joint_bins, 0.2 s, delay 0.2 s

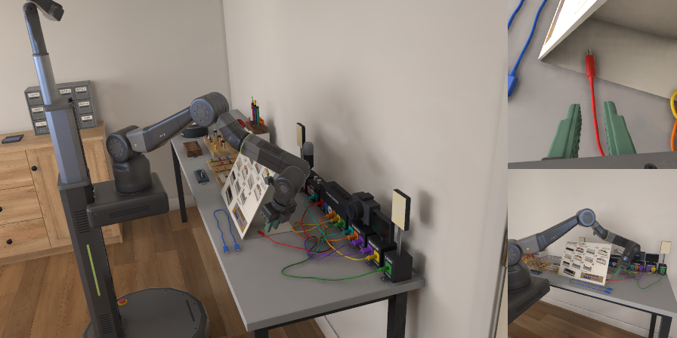R joints 49 75 37 12 94 -156, 457 -475 863, -13 46 -88, 96 27 1, 22. Torso joints 513. Base. Camera -18 -1761 1619, 29 88 -37, 94 -34 -7

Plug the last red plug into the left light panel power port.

128 129 128 128 128 128 50 128 128 128 128
